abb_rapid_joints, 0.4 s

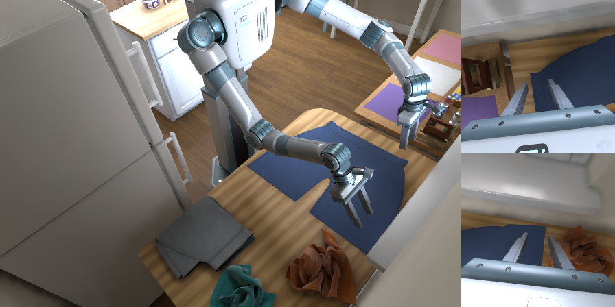R joints 35 -2 -1 81 -2 -81 1, 809 -214 927, 56 0 -83, 0 -100 0, 55. L joints 63 26 -68 73 56 -82 43, 757 194 924, 20 0 -98, 0 -100 0, 55. Torso joints 846. Base. Camera 920 -783 1882, -53 37 -76, 69 72 -12
T_ROB_R: MoveAbsJ [34.8,-2.4,-0.6,80.7,-2.4,-81.1,1.2], vmax, fine, tool0;
T_ROB_R: g_MoveTo 55.1;
T_ROB_L: MoveAbsJ [62.9,25.6,-68.3,72.7,56.1,-82.5,42.6], vmax, fine, tool0;
T_ROB_L: g_MoveTo 55.1;
Set_torso [846.1];
Set_base [0.0,0.0,0.0];

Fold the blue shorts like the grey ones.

T_ROB_R: MoveAbsJ [34.8,-2.4,-0.6,80.4,-2.3,-80.9,1.1], vmax, fine, tool0;
T_ROB_L: MoveAbsJ [62.7,25.5,-68.3,72.5,56.0,-82.3,42.5], vmax, fine, tool0;
Set_torso [800.9];
Set_base [0.0,0.1,0.0];
